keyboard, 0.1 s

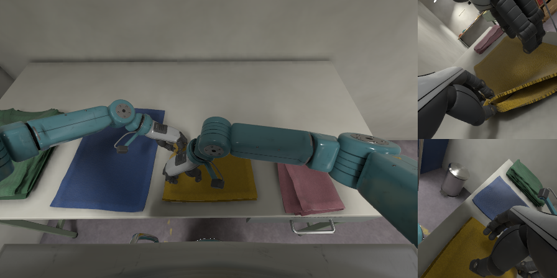R -68 550 212, 11 99 -1, -99 11 3, 51, tips 15 14 124, 21 80 125, 4 80 125. L -115 589 336, 14 99 1, -99 14 -3, 0, tips 15 -42 122, 25 -56 125, 4 -57 125. Base. Head 0 57. Camera 1426, 0 84 54, 100 0 0

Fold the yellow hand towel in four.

R> a13 f4 s2 x1
